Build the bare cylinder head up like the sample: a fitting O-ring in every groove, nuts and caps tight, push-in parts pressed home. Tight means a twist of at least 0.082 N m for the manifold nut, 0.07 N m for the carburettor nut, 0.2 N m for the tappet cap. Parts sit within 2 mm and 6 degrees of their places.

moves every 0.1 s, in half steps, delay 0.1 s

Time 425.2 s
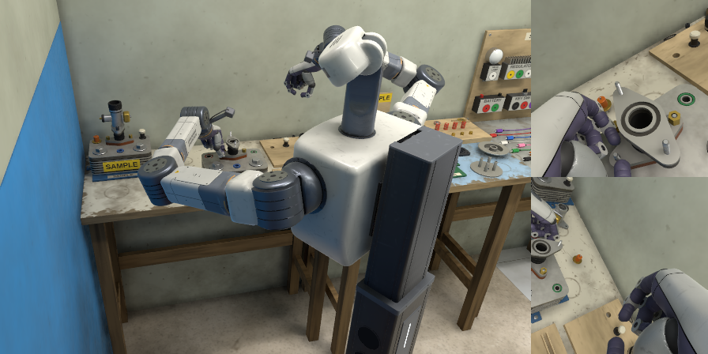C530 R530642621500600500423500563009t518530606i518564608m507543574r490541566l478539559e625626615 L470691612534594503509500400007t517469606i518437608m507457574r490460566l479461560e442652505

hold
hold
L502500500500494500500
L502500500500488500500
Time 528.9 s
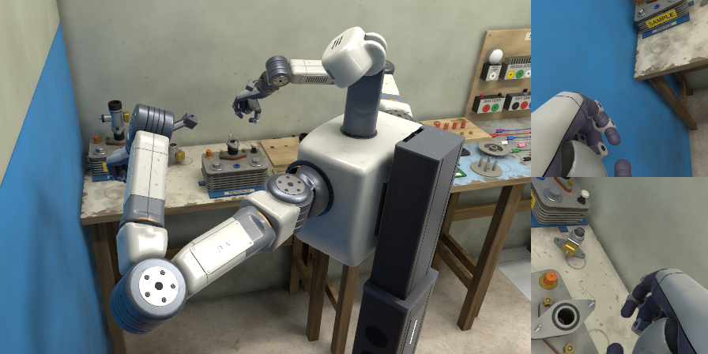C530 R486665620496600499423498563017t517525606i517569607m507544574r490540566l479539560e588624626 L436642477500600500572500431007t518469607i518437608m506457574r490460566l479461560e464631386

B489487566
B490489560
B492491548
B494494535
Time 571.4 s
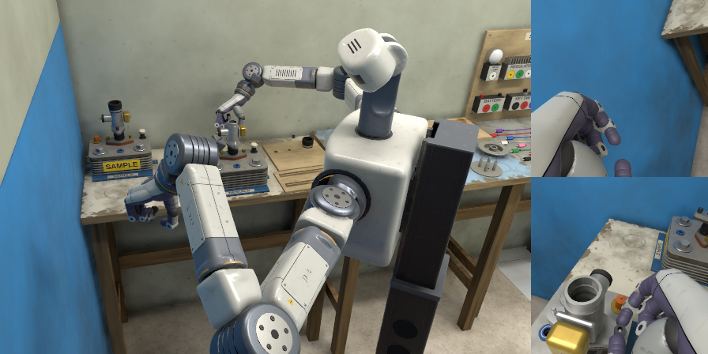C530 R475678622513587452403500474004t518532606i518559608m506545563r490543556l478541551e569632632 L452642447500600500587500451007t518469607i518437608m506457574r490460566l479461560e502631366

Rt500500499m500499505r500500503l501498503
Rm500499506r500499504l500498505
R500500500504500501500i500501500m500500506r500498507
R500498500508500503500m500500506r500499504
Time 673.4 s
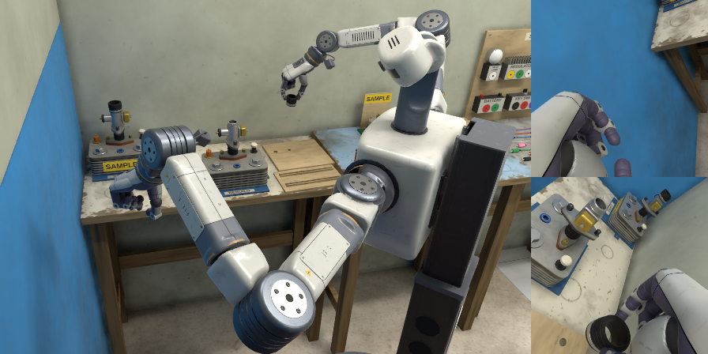C530 R521653647495598517402499480017t515524624i515568625m506545562r490542556l478542551e624586620 L441641450499600499581500442007t518469607i518437608m506457574r490460566l479461560e506632381

B532532540
B524523530
B513511516
hold
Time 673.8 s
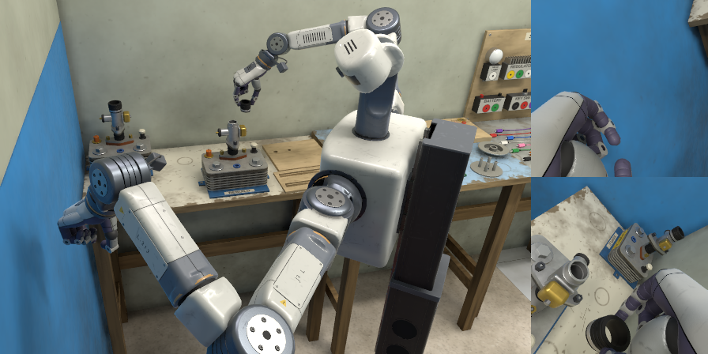C530 R485653633495598517405500470017t515524624i515568625m506545562r490542556l478542551e590586618 L427643429501600500587500451007t518469607i518437608m506457574r490460566l479461560e502632366

L510494504
hold
hold
hold
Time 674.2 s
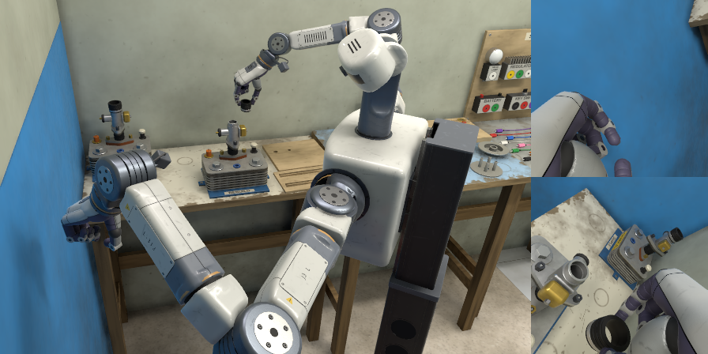C530 R487653634494598517405499470017t515524624i515568625m506545562r490542556l478542551e589586618 L429642430500600500587500451007t518469607i518437608m506457574r490460566l479461560e502632366

hold
hold
hold
hold
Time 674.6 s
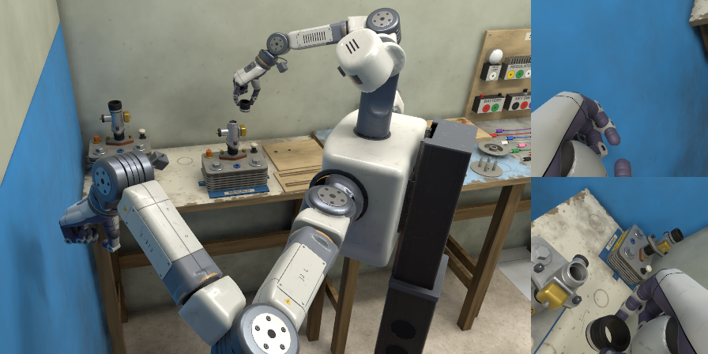C530 R486653633494598517405499470017t515524624i515568625m506545562r490542556l478542551e589586618 L429642429500600500587500451007t518469607i518437608m506457574r490460566l479461560e502632366

hold
R495490491
R491480482
R482478460
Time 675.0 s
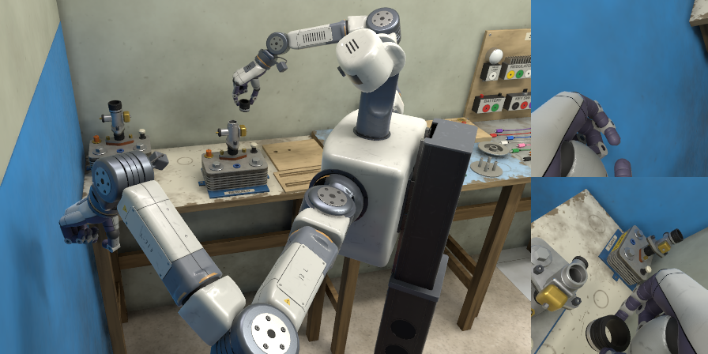C530 R486651632494598517405499470017t515524624i515568625m506545562r490542556l478542551e588585617 L429642429500600500587500451007t518469607i518437608m506457574r490460566l479461560e502632366

R473484443e480480488
R467492429e473482489
R466502429e471486491
R473512445e473490493
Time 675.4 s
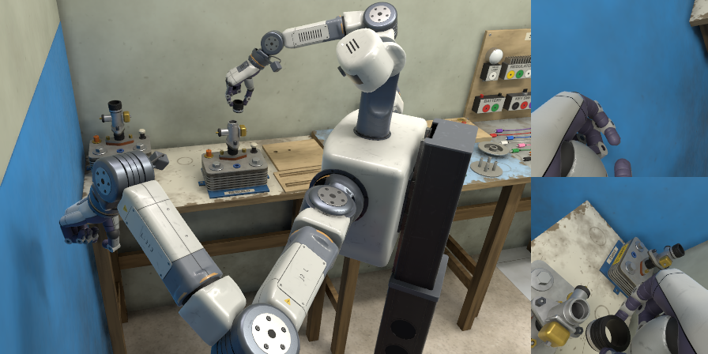C530 R480649619494598517405500470017t515524624i515568625m506545562r490542556l478542551e583581615 L429642429500600500587500451007t518469607i518437608m506457574r490460566l479461560e502632366

R484520465
R493520485500500500500
R499518496
hold
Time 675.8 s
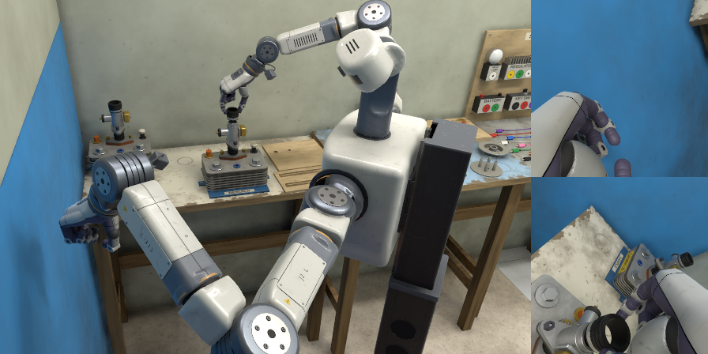C530 R477653614495598517405500470018t515524624i515568625m506545562r490542556l478542551e580580614 L429642429500600500587500451007t518469607i518437608m506457574r490460566l479461560e502632366

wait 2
R500500500
R502502498498500500500
R502506498
R502508498498500500500t500514497r500501500
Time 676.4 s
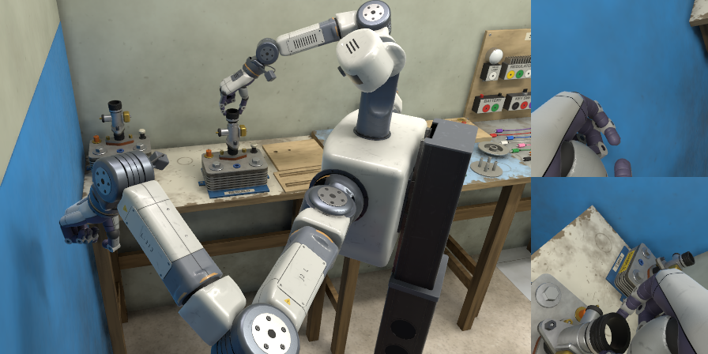C530 R477654614495598516405500470020t515522624i515570625m506545562r490542556l478542551e580581614 L429642429500600500587500451007t518469607i518437608m506457574r490460566l479461560e502632366

R500510500
R500510500
R500510500
R500508500
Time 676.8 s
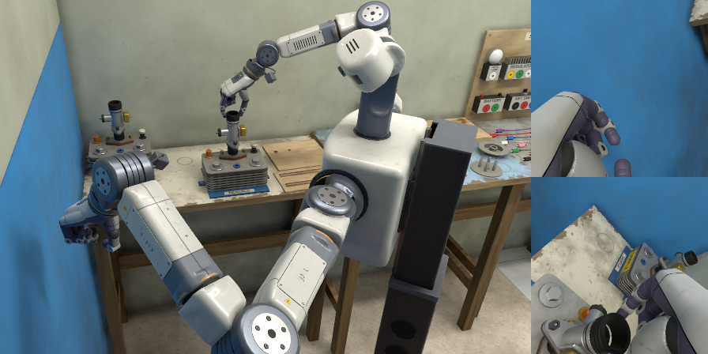C530 R478656614495599516405500470022t515521624i514571625m506545562r490543556l478542551e580581615 L429642429500600500587500451007t518469607i518437608m506457574r490460566l479461560e502632366

R500508500
R500506500
hold
hold
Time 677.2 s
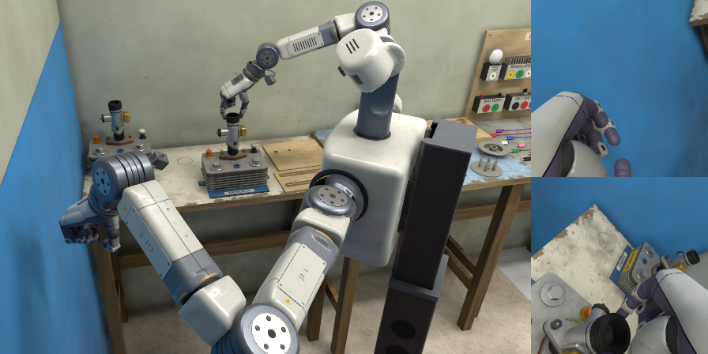C530 R478657614495599516405500470023t515521624i514571625m506545562r490543556l478542551e579582615 L429642429500600500587500451007t518469607i518437608m506457574r490460566l479461560e502632366

hold
Rt500508499i501492499
Rt501500500i500499500
Rt500498500i500502500
